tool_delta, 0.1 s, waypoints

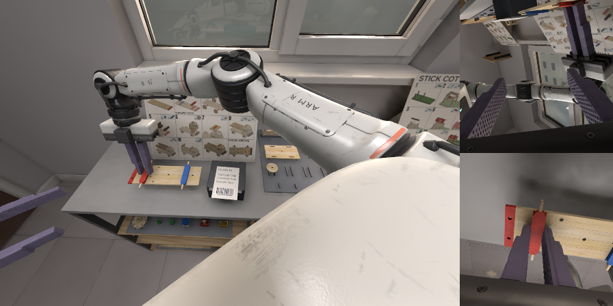R -276 412 288, -2 96 -28, 100 2 -2, 17. L -362 317 117, 84 0 55, -55 0 84, 89. Base. Head -33 49. Camera 500, 0 75 66, 100 0 0

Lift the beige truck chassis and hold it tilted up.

R477512449515484484483 L501500514500501500500 B500500500 E503500
